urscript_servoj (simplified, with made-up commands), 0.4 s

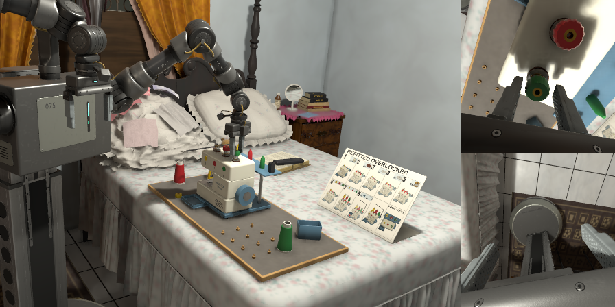R joints 161 14 -123 117 -45 56 -164, 371 -110 1223, 0 0 -100, 0 -100 0, 110. L joints 139 25 132 104 19 29 131, 391 610 978, 1 0 -100, 14 99 0, 41. Torso joints 704. Base. Camera 1323 -886 1529, -51 80 -30, 83 56 7
right: servoj([2.8139, 0.2449, -2.1436, 2.0426, -0.7771, 0.9735, -2.8627])
right: rq_move(0)
left: servoj([2.4178, 0.4325, 2.3115, 1.8197, 0.3265, 0.5085, 2.2826])
left: rq_move(159)
set_torso([0.704])
set_base([0.000, 0.000, 0.0000])

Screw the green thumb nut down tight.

right: servoj([2.8137, 0.2439, -2.1437, 2.0414, -0.7774, 0.9740, -2.8631])
left: servoj([2.4416, 0.4530, 2.3442, 1.8207, 0.2658, 0.5123, 2.6017])
left: rq_move(203)
